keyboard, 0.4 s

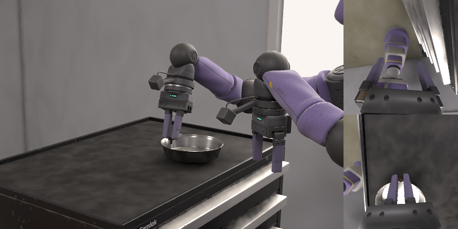R 3 315 1189, -15 93 -33, -92 0 40, 11. L 188 317 1010, 0 100 0, -32 0 95, 68. Camera 1359, 0 22 98, 100 -2 0

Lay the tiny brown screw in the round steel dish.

R> d28 f10 w48 q11 x11
